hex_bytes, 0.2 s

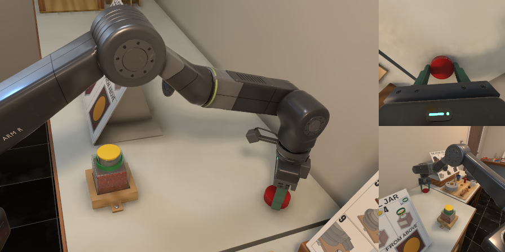R 256 608 584, 0 100 0, 26 0 96, 58. Base. Camera 628, 5 59 81, 100 -8 0

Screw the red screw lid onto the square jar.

85B7E873B7FE7FC789874800800800
